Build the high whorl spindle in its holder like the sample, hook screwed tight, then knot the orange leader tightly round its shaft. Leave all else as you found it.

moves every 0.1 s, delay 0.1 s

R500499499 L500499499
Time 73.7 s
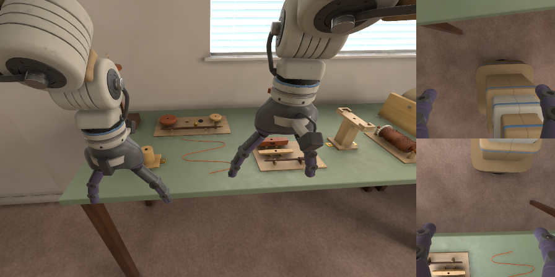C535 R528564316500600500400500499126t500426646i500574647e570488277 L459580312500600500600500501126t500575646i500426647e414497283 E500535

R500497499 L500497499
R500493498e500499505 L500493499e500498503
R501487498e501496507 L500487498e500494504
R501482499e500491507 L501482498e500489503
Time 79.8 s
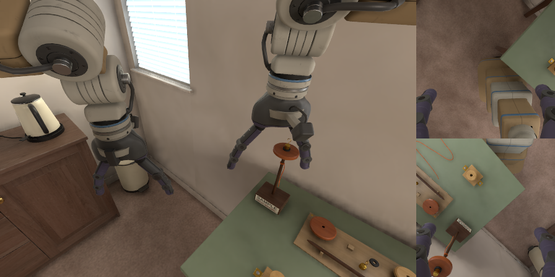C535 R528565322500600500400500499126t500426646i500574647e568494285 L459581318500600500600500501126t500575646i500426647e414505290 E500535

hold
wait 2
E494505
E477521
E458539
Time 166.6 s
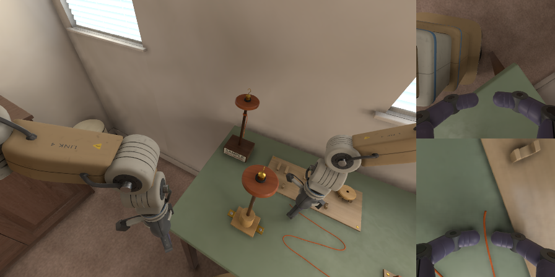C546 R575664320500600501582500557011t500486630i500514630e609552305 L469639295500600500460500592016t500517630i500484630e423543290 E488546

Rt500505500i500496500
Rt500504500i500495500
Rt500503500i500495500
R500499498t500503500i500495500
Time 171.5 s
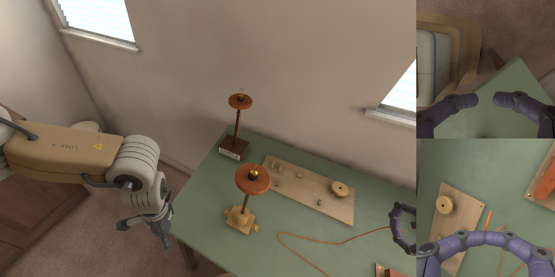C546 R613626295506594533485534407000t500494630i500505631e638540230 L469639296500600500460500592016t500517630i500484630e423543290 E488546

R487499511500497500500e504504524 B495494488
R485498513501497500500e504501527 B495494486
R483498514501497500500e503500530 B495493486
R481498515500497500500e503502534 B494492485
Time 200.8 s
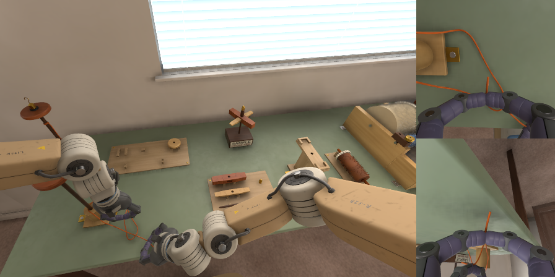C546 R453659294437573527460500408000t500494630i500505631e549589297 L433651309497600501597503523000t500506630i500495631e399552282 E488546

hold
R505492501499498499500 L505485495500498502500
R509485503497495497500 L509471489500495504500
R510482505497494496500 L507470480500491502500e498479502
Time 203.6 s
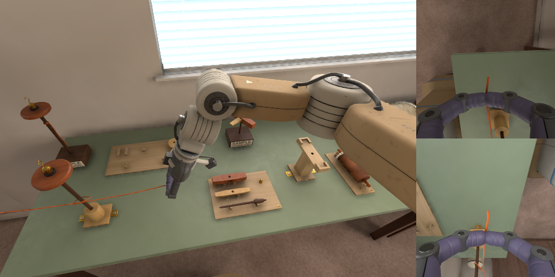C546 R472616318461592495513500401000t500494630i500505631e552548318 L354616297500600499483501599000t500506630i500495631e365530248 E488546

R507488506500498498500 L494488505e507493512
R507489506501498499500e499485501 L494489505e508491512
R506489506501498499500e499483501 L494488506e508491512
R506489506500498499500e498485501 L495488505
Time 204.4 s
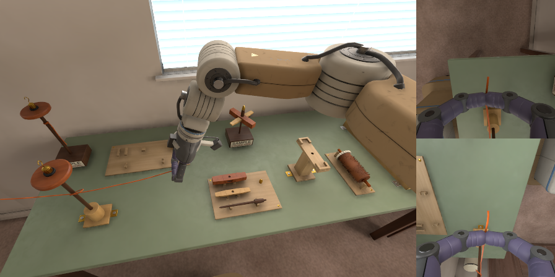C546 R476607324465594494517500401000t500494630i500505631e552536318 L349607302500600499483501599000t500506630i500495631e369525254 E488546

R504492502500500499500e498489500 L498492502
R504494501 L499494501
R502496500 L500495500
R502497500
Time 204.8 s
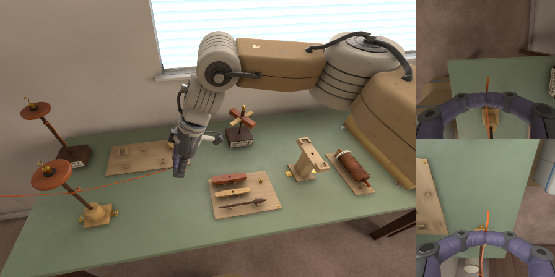C546 R476605325466594494517500401000t500494630i500505631e552534318 L348606303500600499483501599000t500506630i500495631e371524256 E488546

hold
hold
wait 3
R502499498 L503498497
hold
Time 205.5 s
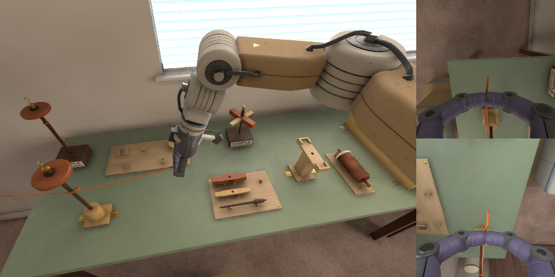C546 R477605325466594494517500401000t500494630i500505631e553533318 L348605303500600499483501599000t500506630i500495631e370524256 E488546

hold
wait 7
R502500499 L501499498
R504501499 L500501498
R505503499 L499503498
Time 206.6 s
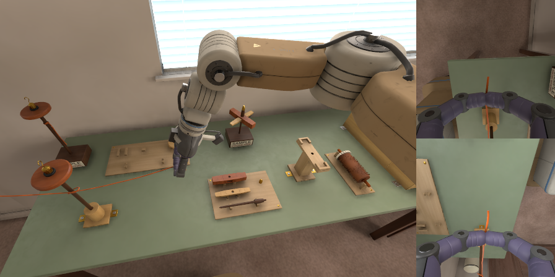C546 R477606325466594494517500401000t500494630i500505631e553534318 L348606303500600499483501599000t500506630i500495631e370524256 E488546

R505503499 L499503498
R504503500 L499502498
R504503500 L499502498
R505503499 L498502498
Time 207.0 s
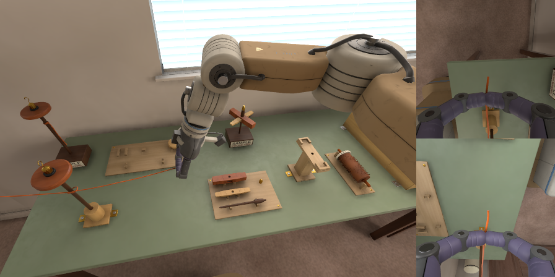C546 R478607325466594494517500401000t500494630i500505631e554535319 L346607303500600499483501599000t500506630i500495631e370525256 E488546

R505503499 L498503498
R505503499 L499503498
R505503499 L499502498
R505503500 L499502497
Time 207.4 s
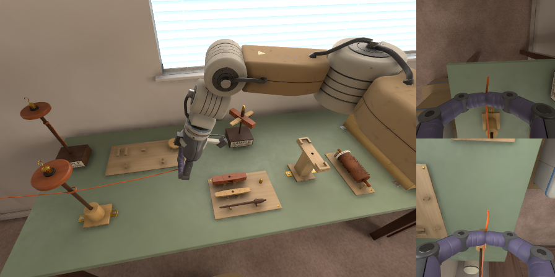C546 R479609325466594494517499401000t500494630i500505631e555536319 L345609303500600499483501599000t500506630i500495631e370526257 E488546

R505503500 L499502497
R504503499 L498502498
R504502499 L499501498
R505500500 L499500498
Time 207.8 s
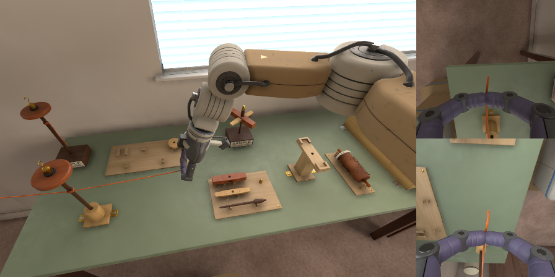C546 R481611326466594494517500401000t500494630i500505631e557537319 L343611302500600499483501599000t500506630i500495631e371528257 E488546

R505499499 L499499498
R504499499 L500499498
R504499499 L499498497
R504499499 L499498497
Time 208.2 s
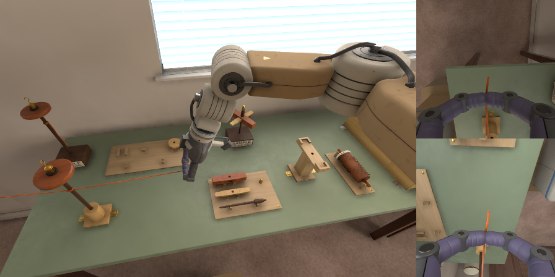C546 R482611326466594494517500401000t500494630i500505631e558537319 L342612302500600499483501599000t500506630i500495631e371528258 E488546

R504499499 L499498498
R505499500 L499498498
R501499499 L503498498
hold
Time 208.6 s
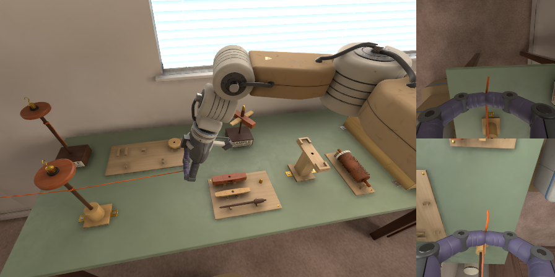C546 R483611326466594494517500401000t500494630i500505631e559538319 L341611302500600499483501599000t500506630i500495631e371528258 E488546

hold
hold
hold
hold
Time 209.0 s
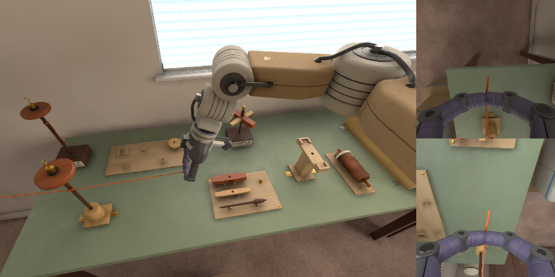C546 R483611326466594494517500401000t500494630i500505631e558538319 L342611302500600499483501599000t500506630i500495631e371528258 E488546

hold
hold
hold
hold
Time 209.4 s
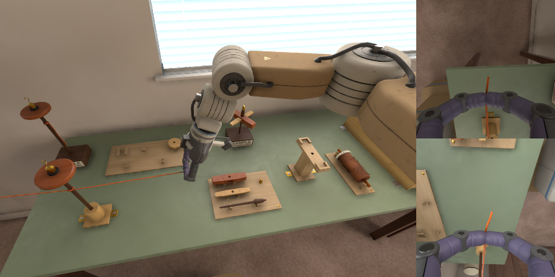C546 R483611326466594494517500401000t500494630i500505631e558538319 L342611302500600499483501599000t500506630i500495631e371528258 E488546

hold
hold
R503500499 L501500498
R504502499 L500502498
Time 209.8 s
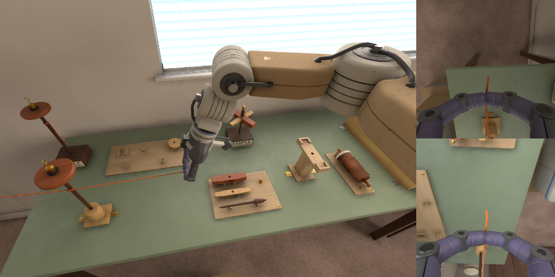C546 R483611326466594494517500401000t500494630i500505631e559538319 L342611302500600499483501599000t500506630i500495631e371528258 E488546

R504503500 L499502498
R505503500t500514490 L499502497
R506503500 L498502497
R507503500 L498502497
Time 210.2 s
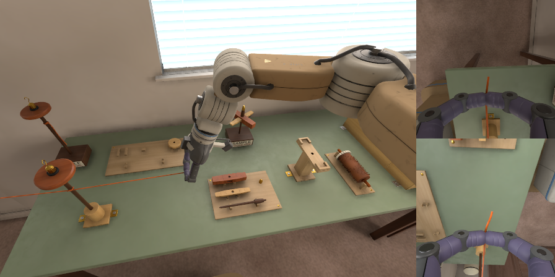C546 R483613326466594494517499401000t500494631i500505631e559539319 L341613302500600499483501599000t500506630i500495631e371529259 E488546

R507501501 L498501497
R501498499500500500500i500479484 L502498498500500500500
R501499499 L503498497
Ri500480485
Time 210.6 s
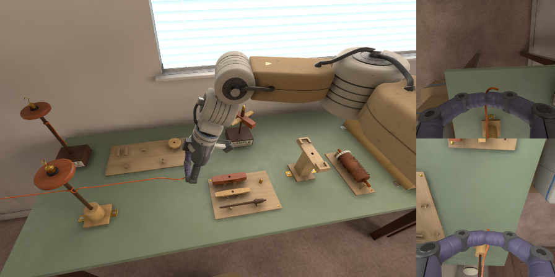C546 R483614326466594493517499401000t500495630i500505630e559539319 L341614302500600499484501599000t500506630i500495631e371530259 E488546

hold
R501498499
Rt500512491i500481487
hold
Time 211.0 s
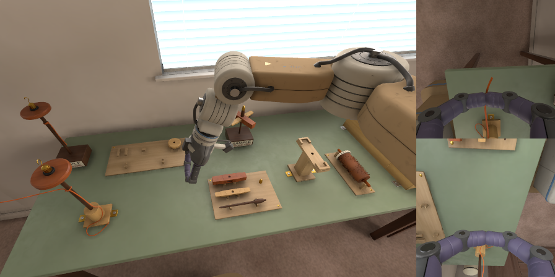C546 R483614326466594493517499401000t500495630i500505630e559539319 L341614302500600499484501599000t500506630i500495631e371530259 E488546

Rt500510492i500484488
Rt500506495i500489493
Rt500502497i500494496
Rt500500499i500499499
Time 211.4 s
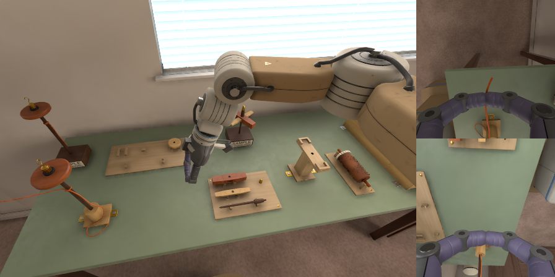C546 R483614326466594494517499401000t500494630i500505630e559539319 L341614302500600499484501599000t500506630i500495631e371530259 E488546

hold
Rt500501499
Ri500499498
hold
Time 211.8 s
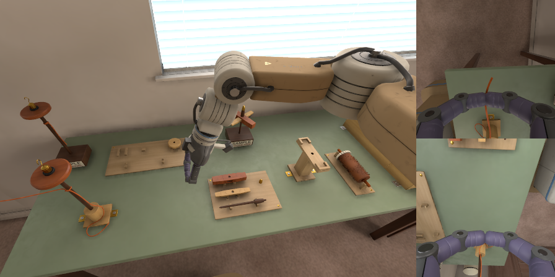C546 R483614326466594494517499401000t500492630i500506631e559539319 L341614302500600499484501599000t500506630i500495631e371530259 E488546

hold
Rt500501499i500498499
hold
hold
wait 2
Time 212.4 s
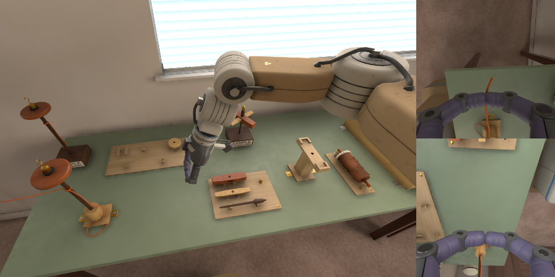C546 R483614326466594494517499401000t500492630i500506630e559539319 L341614302500600499484501599000t500506630i500495631e371530259 E488546

hold
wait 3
R501500500501500500500t500500499i500500499 L504503498
Rt500491501i500509501 L507509499
R501499499t500481502i500520501 L512517499500499500500
